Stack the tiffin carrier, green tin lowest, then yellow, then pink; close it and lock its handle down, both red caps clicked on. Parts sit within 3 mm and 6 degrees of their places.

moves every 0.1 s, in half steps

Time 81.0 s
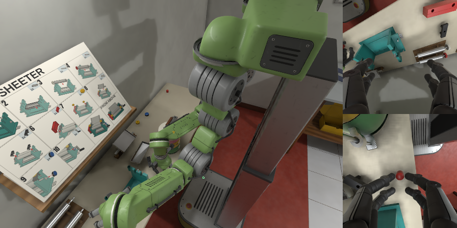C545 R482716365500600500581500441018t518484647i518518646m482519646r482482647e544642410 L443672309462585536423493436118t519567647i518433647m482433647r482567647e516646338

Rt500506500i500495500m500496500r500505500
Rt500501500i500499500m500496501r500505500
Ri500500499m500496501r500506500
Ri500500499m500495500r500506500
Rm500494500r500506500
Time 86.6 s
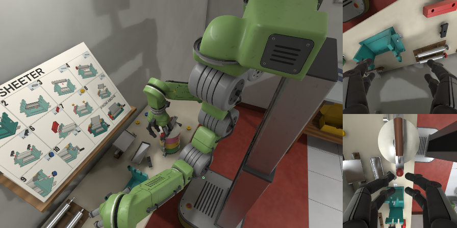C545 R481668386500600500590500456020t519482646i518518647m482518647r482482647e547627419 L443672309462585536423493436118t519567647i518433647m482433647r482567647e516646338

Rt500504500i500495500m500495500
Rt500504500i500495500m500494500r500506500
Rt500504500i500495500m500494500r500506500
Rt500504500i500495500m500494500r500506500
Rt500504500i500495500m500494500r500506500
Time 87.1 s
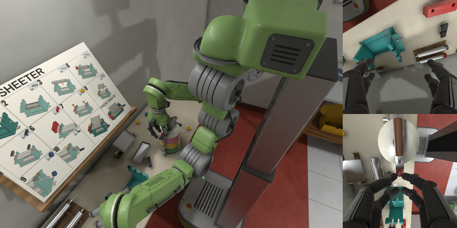C545 R481668386500600500590500456007t519488646i518511647m482510647r482491647e547627419 L443672309462585536423493436118t519567647i518433647m482433647r482567647e516646338

Rt500504501i500495500m500494500r500506500
Rt500504501i500495500
Rt500505500i500495500r500503499
R503500503t500504498i500495498m500493497r500507497
R503508503t500513494i500483491m500480490r500519490
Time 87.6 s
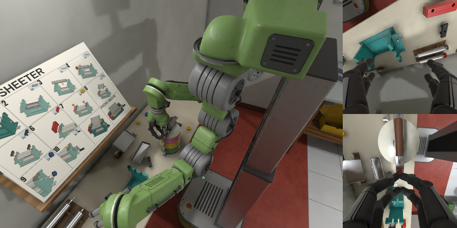C545 R481668386500600500590500456000t519493647i518506647m482506647r482494647e547627419 L443672309462585536423493436118t519567647i518433647m482433647r482567647e516646338

R506520503t500515492i500478488m500476487r500523487
R506524503t500508497i500489495m500486494r500513494
R504532504t500502498i500497499m500493497r500508497
R506542506t500505498i500494498m500490496r500511496
R507548507m500489495r500512495
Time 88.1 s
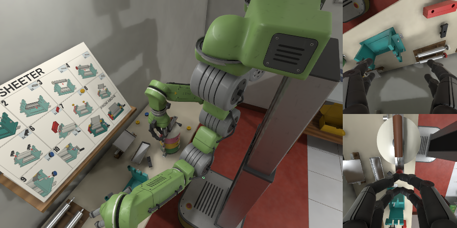C545 R481670386498600500590502456000t518493645i518505644m482506647r482494648e548629419 L444672308462585536423493436118t519567647i518433647m482433647r482567647e516646338

Rt500506499i500493499
hold
hold
hold
R508526512
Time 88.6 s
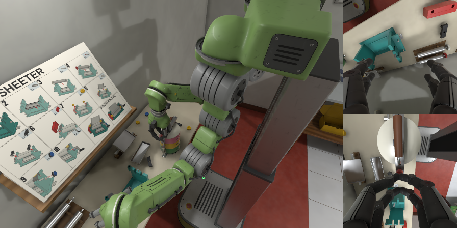C545 R481670385498600501590502456000t518493645i518505644m482506647r482495648e547629419 L444672308462585536424493436118t519567647i518433647m482433647r482567647e516646338

R508504512
R505476511t500501500i500499501m500495497r500505497
R500450520t500492500i500509501m500507499r500493499
R486446549t500486500i500515501m500514499r500485499 L504496502500500500500
R477464580t500487500i500515501m500515500r500485500
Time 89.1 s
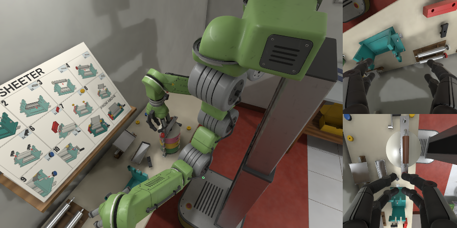C545 R479662394500600500590500456014t518484646i518514646m482514646r482487646e547624421 L443672309462585536423493436118t519567647i518433647m482433647r482567647e516646338

R472486596500502500500m500511500
R471502603
R478514604501508499500
R486518604503514500500
R495524605501518501500
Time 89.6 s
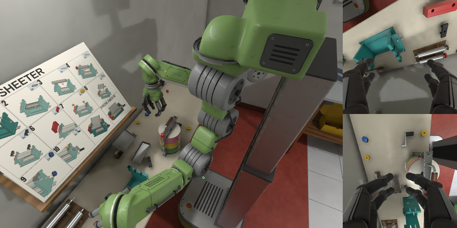C545 R473663419500600500587499451026t518479646i518521647m482521646r482479647e546623429 L443672309462585536423493436118t519567647i518433647m482433647r482567647e516646338

R502526603501520501500
R507528603501524501500 L504498502
R512530602501526501500
R515532602501528499500
R516532601501528499500
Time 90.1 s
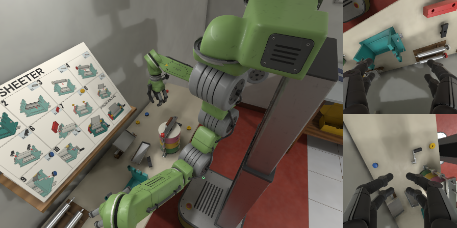C545 R475672450500600499572499430026t518479646i518521647m482522646r482479647e548628438 L443672309462585536423493436118t519567647i518433647m482433647r482567647e516646338

R516532601501528501500
R517532599501526501500
R520534600501526501500
R520532600503524500500
R519532601503522500500
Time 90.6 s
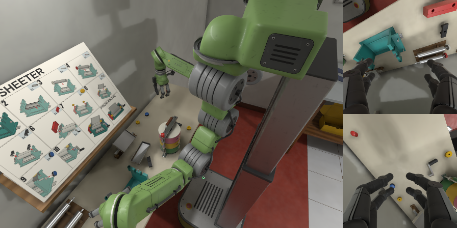C545 R479681475500600499555500416026t518479646i518521647m482522646r482479647e548633446 L443672309462585536423493436118t519567647i518433647m482433647r482567647e516646338

R519532601500520500500
R519532601500518500500
R519532601503516500500
R520532600503514500500
R520532600501512501500
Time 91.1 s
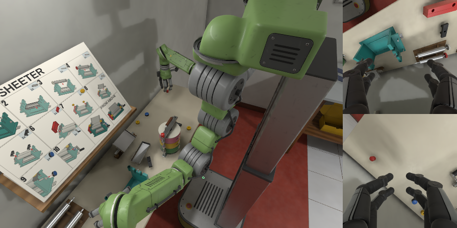C545 R484691506500600499539499408026t518479646i518521647m482522646r482479647e545633458 L443672309462585536423493436118t519567647i518433647m482433647r482567647e516646338

R519534598501512501500
R519538595501514501500
R518544591503514500500
R515546580503512500500
R510542554501510501500e486482538 Le500502500
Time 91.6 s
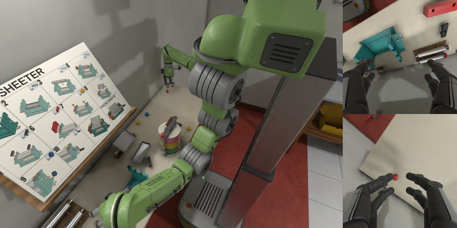C545 R488702529501600499528499404026t518479646i518521647m482522646r482479647e540630473 L443672309462585536423493436118t519567647i518433647m482433647r482567647e516646338

R505534528503508503500e492490521
R503520509
R501504499503502500500
hold
hold
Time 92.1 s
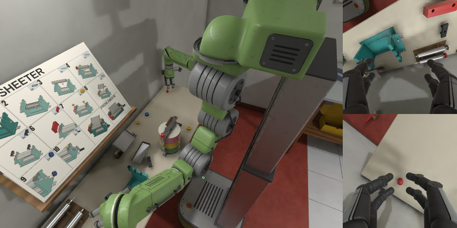C545 R489706533500600500524500403026t518479646i518521647m482522646r482479647e539629476 L443672309462585536424493436118t519567647i518433647m482433647r482567647e516646338

hold
hold
R501500499
R501500499
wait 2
R501512499
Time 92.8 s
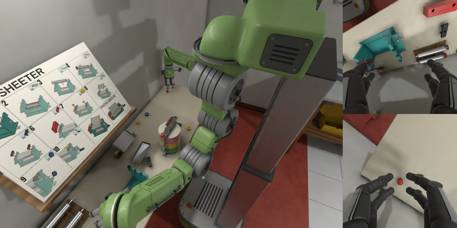C545 R488707533500600500524500403026t518479646i518521647m482522646r482479647e539629476 L443672309462585536423493436118t519567647i518433647m482433647r482567647e516646338

R501528499
R501534499
R500532500t500502500i500497500m500498500r500504500
R501528499t500505500i500495500m500496500r500506500
R501524499i500495500m500496500
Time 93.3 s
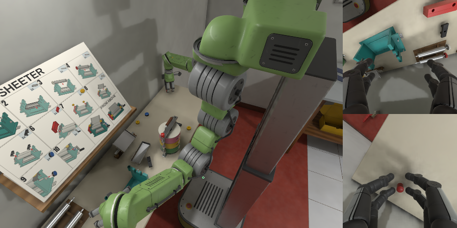C545 R488716532500600500524500403020t518482646i518518647m482519646r482482647e537629478 L443672309462585536423493436118t519567647i518433647m482433647r482567647e516646338

R501514499t500505500i500494499m500496500r500506499
Rt500505500i500494499m500496500r500506499
Rt500505500i500495500m500496500r500506500
Rt500505500i500496500m500501500r500501500
Rt500505500i500496500m500501500r500499500
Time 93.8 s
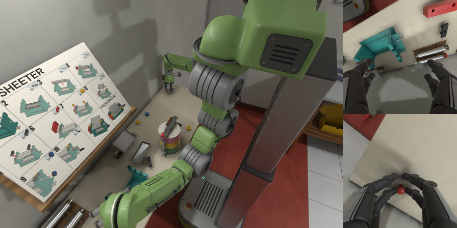C545 R488717532500600500524500403006t518489646i518512646m482518647r482486647e537629478 L443672309462585536423493436118t519567647i518433647m482433647r482567647e516646338

Rt500505500i500495500r500499499
Rt500505500
R503496500t500504500i500496500m500499500
R504480496500498500500t500501500i500499500m500498500r500502500
R503460489500496500500t500504498i500493497m500491498r500508498
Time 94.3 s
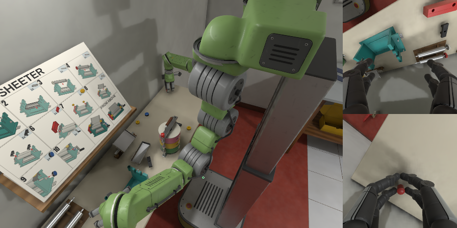C545 R488714532500600500525500403000t518494647i518508647m482518647r482486647e538629477 L443672309462585536423493436118t519567647i518433647m482433647r482567647e516646338

R505444465500494500500t500509495i500485493m500484494r500516494
R508434442500492500500t500514493i500479489m500477490r500522490
R512438422500490500500t500508496i500488494m500487495r500513495
R511446410499488499500t500502499i500496498m500496498r500504498
R511456401499486499500t500501499i500497498
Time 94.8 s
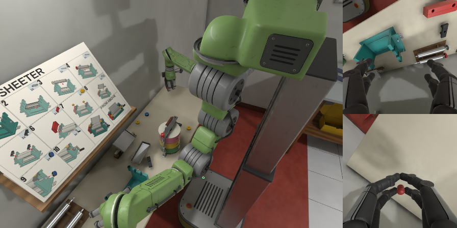C545 R490698513499600501534501406000t518494646i518507646m482516646r482487646e546635462 L443672309462585536424493436118t519567647i518433647m482433647r482567647e516646338

R511462401497484500500t500501499
R512464403497482500500i500497499
R512462403499478499500i500497499m500495499r500505499
R512460400499474499500
R512460400499472499500
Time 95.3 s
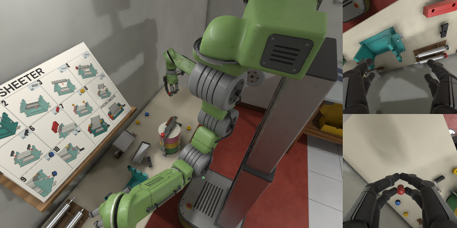C545 R493687486499600501552502415000t518494646i518507646m482517647r482487647e557637446 L443672309462585536423493436118t519567647i518433647m482433647r482567647e516646338

R512462400497468497500
R512462403497466497500
R512460403497468500500r500505498
R512460403497470500500
R514460401499472499500
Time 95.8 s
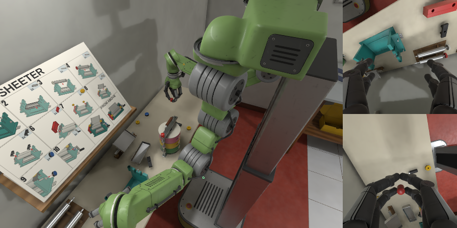C545 R496676460499600501574501433000t518494646i518507646m482517647r482487646e567633437 L443672309462585536423493436118t519567647i518433647m482433647r482567647e516646338

R514458401499474499500
R512458403497478500500
R514460404497480500500
R514464407499480499500
R511470413499480499500
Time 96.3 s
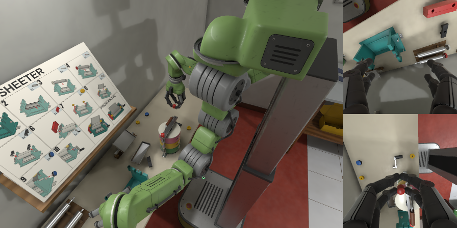C545 R499665434499600501586501450000t518494646i518507646m482517647r482487646e573628434 L443672309462585536423493436118t519567647i518433647m482433647r482567647e516646338

R509486434499484499500
R507502458499486499500
R506504480
hold
R501500501
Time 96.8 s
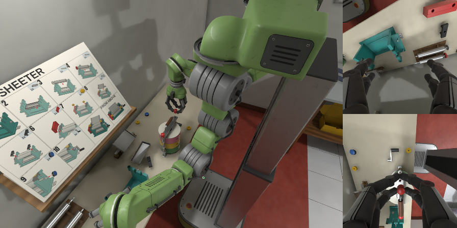C545 R500665425500600500590500457000t518494646i518507646m482517647r482487646e573626433 L443672309462585536423493436118t519567647i518433647m482433647r482567647e516646338

hold
hold
R500508500500500497500t500503499i500496498
R499516499502500493500
R499520499
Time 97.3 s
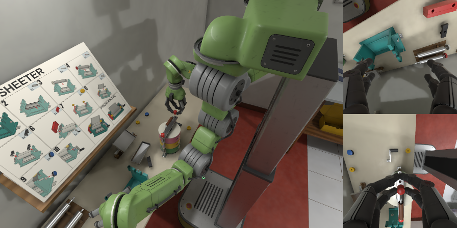C545 R500667425503600501590498457000t518494646i518507646m482517647r482487646e571627433 L443672309462585536424493436118t519567647i518433647m482433647r482567647e516646338

R499520501500500497500i500496499
R500520500
R501518501t500502499
R501512501500500500500
R503508500
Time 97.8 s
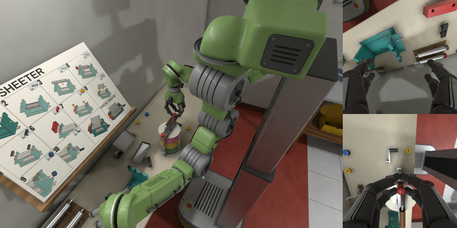C545 R499672425505600501590496457000t518494646i518507646m482517647r482487646e570629433 L443672309462585536423493436118t519567647i518433647m482433647r482567647e516646338

hold
hold
R501500501
hold
hold
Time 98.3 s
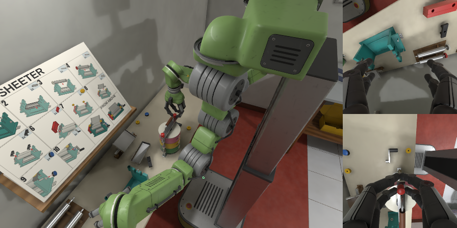C545 R499672425505600501590496457000t518494646i518507646m482517647r482487646e570630433 L443672309462585536423493436118t519567647i518433647m482433647r482567647e516646338

hold
R504500502
hold
R503500503
hold
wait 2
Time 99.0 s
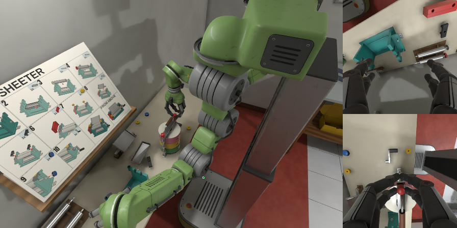C545 R499673425505600501590496457000t518494646i518507646m482517647r482487646e571630433 L443672309462585536423493436118t519567647i518433647m482433647r482567647e516646338

R503504500i500497498
R503508500
R501506501t500498500i500501499m500496499r500502499
Rt500491501i500508501m500500499r500497500
Rt500487500i500513501m500503500r500494500
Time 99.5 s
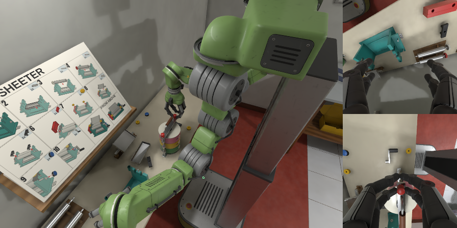C545 R499674425505600501590496457000t518493646i518508646m482517647r482487646e571631433 L443672309462585536423493436118t519567647i518433647m482433647r482567647e516646338

Rt500489500r500493500
Rr500495500
hold
R503500500i500501500
R503498500
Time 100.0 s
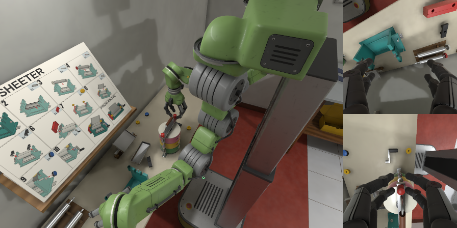C545 R499674425505600501590496457023t518480646i518520647m482519647r482480646e571631433 L443672309462585536423493436118t519567647i518433647m482433647r482567647e516646338

R504488502500500503500
R506476503500500506500
R507472502498500507500
R506474503497500506500
R506486503
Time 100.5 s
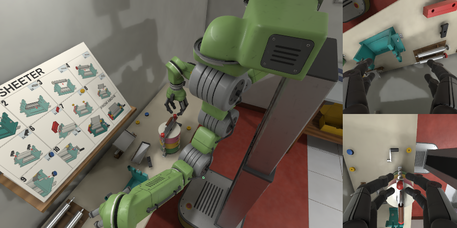C545 R500668426500600500590500457023t518480646i518520647m482519647r482480646e573629433 L443672309462585536423493436118t519567647i518433647m482433647r482567647e516646338

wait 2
Rt500502500i500497500m500497500r500502500
Rt500504500i500495500m500495500r500505500
Ri500495500
Rt500504500i500495500m500495500r500505500
Rt500504500i500495500m500495500r500505500
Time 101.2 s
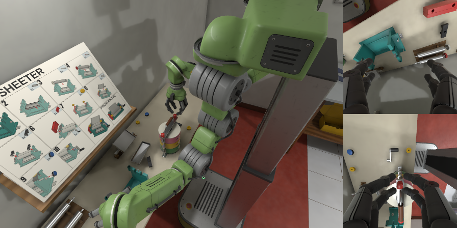C545 R500668426500600500590500457014t518484646i518515647m482515647r482485646e573629433 L443672309462585536423493436118t519567647i518433647m482433647r482567647e516646338

Rt500504500i500495500m500495500r500505500
Rt500504500i500494500m500495500r500505500
Rt500504500i500494500m500495500r500505500
Rt500504500i500494500m500495500r500505500
Rt500504500i500495500m500495500r500505500
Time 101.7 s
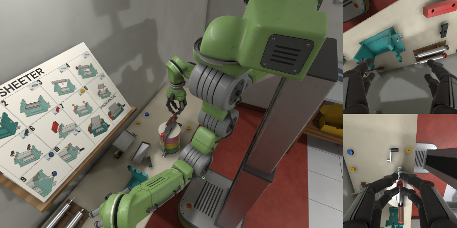C545 R500668426500600500590500457001t518491646i518507647m482508647r482492647e573629433 L443672309462585536423493436118t519567647i518433647m482433647r482567647e516646338

Rt500504501r500504500
R503508500t500504500
R503516500t500507497i500488495m500488495r500512495
R501520499t500504498i500492497m500492497r500508497
R503530500i500491497m500491497
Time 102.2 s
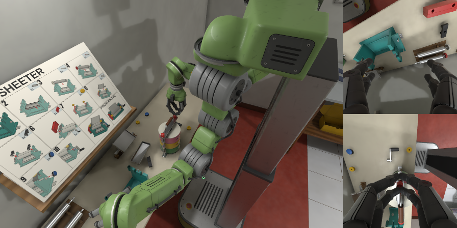C545 R500669425499600499590500457000t518493647i518505648m482507647r482494646e573630433 L443672309462585536423493436118t519567647i518433647m482433647r482567647e516646338

R503536500i500492497
R503542500t500504498
R503544500t500504498m500491498
R503542500503500494500r500506499
Rt500504498
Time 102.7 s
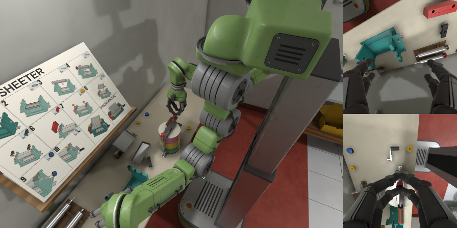C545 R500670425497600498590502457000t518493647i518505648m482507646r482494645e574632433 L444671309462585536423493436118t519567647i518433647m482433647r482567647e516646338

Ri500493497m500492498
R503538500t500503498
R503520500
R501498501i500494497
R500470508504496496500t500495500i500504499m500502500r500496501
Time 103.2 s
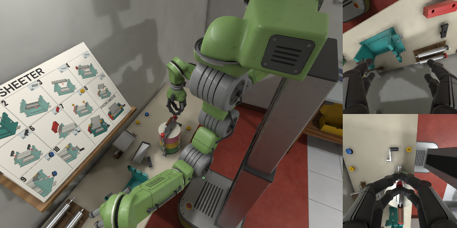C545 R500669426500600499590500457000t518492647i518504647m482506647r482494647e574630433 L443672309462585536424493436118t519567647i518433647m482433647r482567647e516647338

R501448524503494497500t500480501i500522501m500520501r500479502
R504468560501490499500t500472500i500534500m500531500r500469500
R505502592501488501500t500475500i500531500m500529500r500472500e501500504
R504514606501488501500t500486499e494518506 Le500496500
R502506609500490500500i500508499
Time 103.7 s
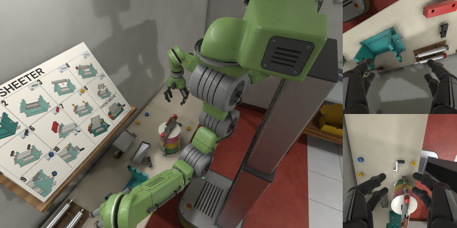C545 R500665446500600499594500466060t518462647i518538647m482537647r482463647e573627434 L443672309462585536423493436118t519567647i518433647m482433647r482567647e516646338

R502490609500494500500i500502499
R507482606e478488515
R516490601503506500500t500501500i500499500
R523504594503514500500
R522510570503516500500m500499500
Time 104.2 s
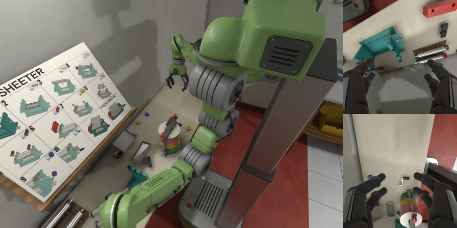C545 R504663473500600499592500462060t518462647i518538647m482539647r482462647e568625438 L443672309462585536423493436118t519567647i518433647m482433647r482567647e516646338

R516510546503514500500
R508506520
R503502506501504501500
hold
hold
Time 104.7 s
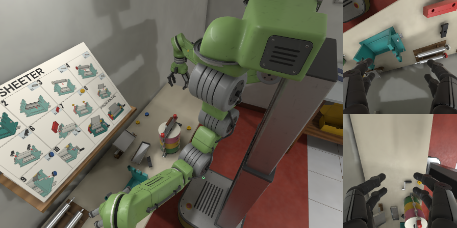C545 R505665477499600500590500456060t518462647i518538647m482538647r482462647e567626439 L443672309462585536423493436118t519567647i518433647m482433647r482567647e516646338

hold
hold
R503500500
hold
hold
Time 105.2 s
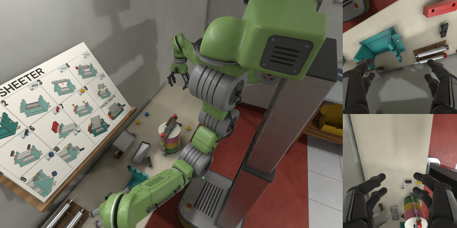C545 R505665477499600500590500457060t518462647i518538647m482538647r482462647e567626439 L443672309462585536423493436118t519567647i518433647m482433647r482567647e516646338

hold
hold
hold
hold
hold
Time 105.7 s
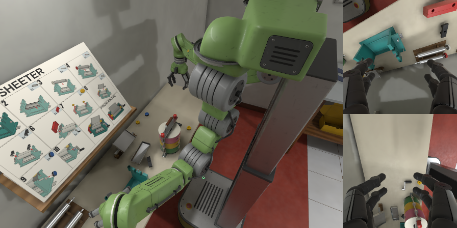C545 R505665477499600500590500457060t518462647i518538647m482538647r482462647e567626439 L443672309462585536423493436118t519567647i518433647m482433647r482567647e516646338

done
